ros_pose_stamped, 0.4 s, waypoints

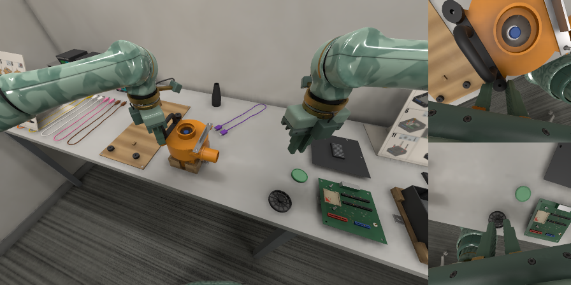R 441 -210 981, 0 -2 -100, 17 -99 2, 14. L 510 162 947, 0 0 -100, -87 -49 0, 23. Base. Head 0 48. Camera 179 0 1290, 67 0 -74, 0 -100 0
right_pose: {position: {x: 0.4410, y: -0.2101, z: 0.9808}, orientation: {x: 0.996, y: 0.083, z: 0.001, w: 0.012}}
right_gripper: {position: 0.0139}
left_pose: {position: {x: 0.5104, y: 0.1624, z: 0.9470}, orientation: {x: -0.862, y: 0.506, z: 0.000, w: 0.002}}
left_gripper: {position: 0.0225}
base: {forward: 0.0000, left: 0.0000, turn_left: 0.000}
head: {pan: -0.001, tilt: 0.836}

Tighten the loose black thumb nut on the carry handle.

right_pose: {position: {x: 0.4410, y: -0.2103, z: 0.9807}, orientation: {x: 0.996, y: 0.083, z: 0.001, w: 0.012}}
left_pose: {position: {x: 0.5100, y: 0.1613, z: 0.9460}, orientation: {x: -0.976, y: 0.216, z: 0.002, w: 0.002}}
left_gripper: {position: 0.0375}
